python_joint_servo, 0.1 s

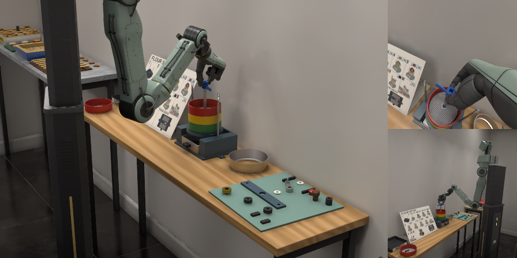R joints -35 1 130 10 -91 19, 420 329 281, -15 31 -94, 90 44 0, 9, tips 20 37 149, 21 76 150, 8 55 76, -14 51 68. Torso joints 766. Base. Camera -81 -2009 966, 18 92 -35, 98 -19 0
arm.servo_j([-0.604, 0.025, 2.261, 0.183, -1.583, 0.336])
arm.gripper.move(0.009)
arm.move_thumb(0.020, 0.037, 0.149)
arm.move_index(0.021, 0.076, 0.150)
arm.move_middle(0.008, 0.055, 0.076)
arm.move_ring(-0.014, 0.051, 0.068)
torso.move(0.766)
base.move(0.000, 0.000, 0.000)

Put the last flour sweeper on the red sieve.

arm.servo_j([-0.597, 0.019, 2.247, 0.198, -1.565, 0.314])
arm.gripper.move(0.000)
arm.move_thumb(0.022, 0.052, 0.145)
arm.move_index(0.023, 0.062, 0.146)
arm.move_middle(0.008, 0.054, 0.076)
